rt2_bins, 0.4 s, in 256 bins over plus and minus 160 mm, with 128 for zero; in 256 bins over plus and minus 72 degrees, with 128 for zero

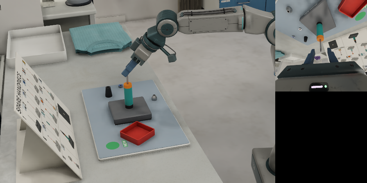R 629 -64 188, 62 -15 -77, 24 97 0, 43. Base. Camera 529 1363 852, 4 -88 -47, -100 -2 -5

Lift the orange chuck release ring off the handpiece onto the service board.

0 131 127 101 128 128 128 156 128 128 128
